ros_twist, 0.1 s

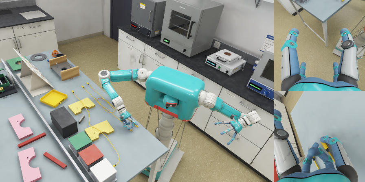R 426 -140 34, 19 71 -68, -19 -65 -73, 67, tips 0 -98 105, 12 0 123, 0 -17 79, -12 0 123. L 240 447 189, 51 -59 -62, -43 -80 40, 126, tips 0 73 123, 73 0 123, 0 -73 123, -73 0 123. Base. Camera 1364 370 1214, -70 -37 -61, -52 85 8

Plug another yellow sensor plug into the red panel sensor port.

right_twist: {linear: {x: -0.020, y: -0.062, z: -0.031}, angular: {x: 0.00, y: 0.00, z: 0.00}}
right_gripper: {position: 0.067}
right_thumb: {thumb_x: 0.000, thumb_y: 0.000, thumb_z: 0.000}
right_index: {index_x: 0.000, index_y: 0.000, index_z: 0.000}
right_middle: {middle_x: 0.000, middle_y: 0.000, middle_z: 0.000}
right_ring: {ring_x: 0.000, ring_y: 0.000, ring_z: 0.000}
left_twist: {linear: {x: 0.000, y: 0.000, z: 0.000}, angular: {x: 0.00, y: 0.00, z: 0.00}}
left_gripper: {position: 0.126}
left_thumb: {thumb_x: 0.000, thumb_y: 0.000, thumb_z: 0.000}
left_index: {index_x: 0.000, index_y: 0.000, index_z: 0.000}
left_middle: {middle_x: 0.000, middle_y: 0.000, middle_z: 0.000}
left_ring: {ring_x: 0.000, ring_y: 0.000, ring_z: 0.000}
cmd_vel: {linear: {x: 0.000, y: 0.000}, angular: {z: 0.00}}
